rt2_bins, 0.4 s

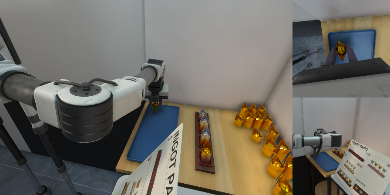R 647 334 795, -4 30 -95, 99 13 0, 32. Base. Camera 754 -297 1233, -20 83 -53, 98 22 -2

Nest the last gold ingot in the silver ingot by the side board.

0 163 126 175 128 128 121 182 128 128 128
